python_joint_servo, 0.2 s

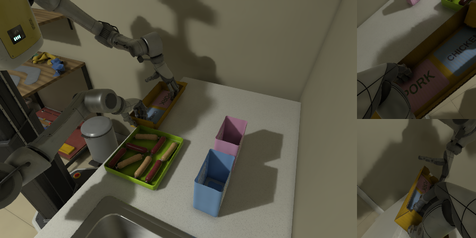R joints 12 39 -55 126 20 -53 3, 449 -71 32, 21 4 -98, 43 90 13, 16, tips 16 37 133, 25 69 135, 7 69 135, -11 67 131. L joints 30 34 -48 108 38 -86 29, 543 154 36, -32 20 -93, -80 46 37, 104, tips 6 29 125, 26 -130 123, 6 -129 123, -11 -131 120. Torso joints 916. Base. Camera 576 -756 607, 5 77 -64, 100 -8 -1
right.servo_j([0.218, 0.673, -0.964, 2.192, 0.341, -0.931, 0.051])
right.gripper.move(0.016)
right.move_thumb(0.016, 0.037, 0.133)
right.move_index(0.025, 0.069, 0.135)
right.move_middle(0.007, 0.069, 0.135)
right.move_ring(-0.011, 0.067, 0.131)
left.servo_j([0.524, 0.596, -0.830, 1.892, 0.662, -1.506, 0.500])
left.gripper.move(0.104)
left.move_thumb(0.006, 0.029, 0.125)
left.move_index(0.026, -0.130, 0.123)
left.move_middle(0.006, -0.129, 0.123)
left.move_ring(-0.011, -0.131, 0.120)
torso.move(0.916)
base.move(0.000, 0.000, 0.000)

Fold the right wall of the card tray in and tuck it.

right.servo_j([0.232, 0.668, -0.966, 2.192, 0.344, -0.951, 0.056])
right.gripper.move(0.004)
right.move_thumb(0.016, 0.039, 0.132)
right.move_index(0.025, 0.070, 0.136)
right.move_ring(-0.011, 0.069, 0.131)
left.servo_j([0.544, 0.581, -0.845, 1.841, 0.709, -1.540, 0.488])
left.move_index(0.026, -0.127, 0.125)
left.move_middle(0.006, -0.135, 0.125)
torso.move(0.915)
base.move(0.000, 0.000, 0.001)
